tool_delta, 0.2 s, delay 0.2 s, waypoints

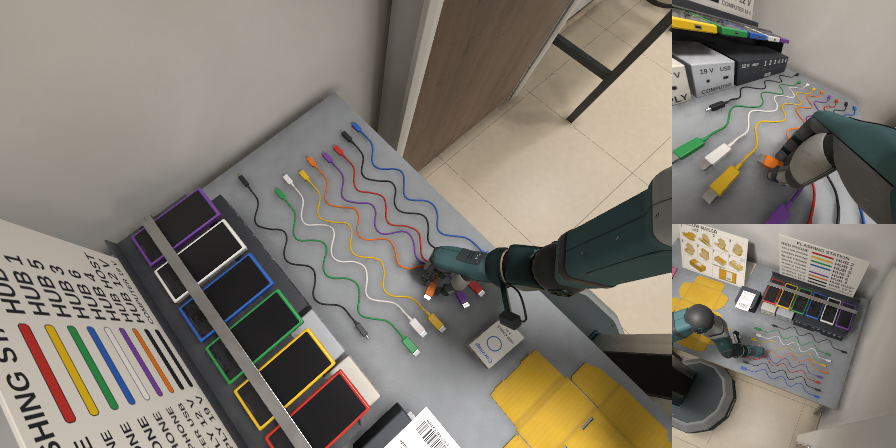R 154 703 101, -25 92 -29, -75 0 66, 6, tips 14 29 125, 16 57 125, 6 44 65. Base. Camera 719, -5 95 31, 100 5 0

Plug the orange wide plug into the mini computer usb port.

R485512502481539528494t502511497i500496499m500500501 B500500500
